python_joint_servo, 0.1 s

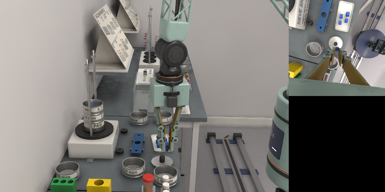R joints -12 39 136 -8 6 100, 553 108 97, 1 -1 -100, -98 -17 0, 15. Torso joints 150. Camera 594 1161 703, 3 -93 -37, -100 -4 0
arm.servo_j([-0.213, 0.672, 2.366, -0.136, 0.102, 1.745])
arm.gripper.move(0.015)
torso.move(0.150)

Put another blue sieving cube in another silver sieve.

arm.servo_j([-0.295, 0.682, 2.331, -0.008, 0.133, 1.708])
arm.gripper.move(0.010)
